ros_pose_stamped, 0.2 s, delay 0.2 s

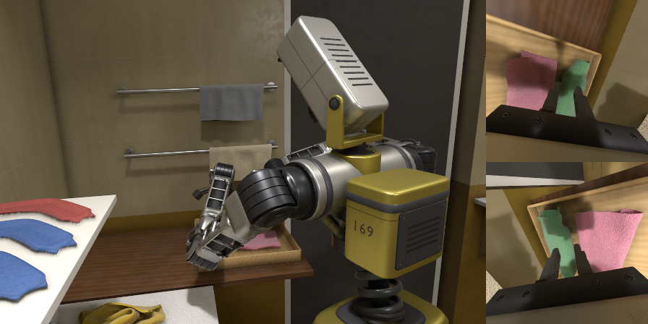R 530 -76 114, 52 -9 -85, -81 27 -52, 27. L 585 77 115, 51 -11 -85, 80 -29 52, 27. Base. Camera -470 559 571, 85 -47 -23, -49 -87 -3
right_pose: {position: {x: 0.5302, y: -0.0765, z: 0.1140}, orientation: {x: -0.569, y: 0.775, z: -0.197, w: 0.191}}
right_gripper: {position: 0.0273}
left_pose: {position: {x: 0.5847, y: 0.0774, z: 0.1152}, orientation: {x: 0.780, y: 0.562, z: 0.185, w: 0.201}}
left_gripper: {position: 0.0273}
base: {forward: 0.0000, left: 0.0000, turn_left: 0.000}

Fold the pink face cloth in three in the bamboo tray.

right_pose: {position: {x: 0.5360, y: -0.0845, z: 0.0957}, orientation: {x: -0.574, y: 0.804, z: -0.116, w: 0.107}}
right_gripper: {position: 0.0234}
left_pose: {position: {x: 0.5927, y: 0.0760, z: 0.0965}, orientation: {x: 0.804, y: 0.572, z: 0.112, w: 0.115}}
left_gripper: {position: 0.0233}
base: {forward: -0.0001, left: 0.0000, turn_left: 0.000}
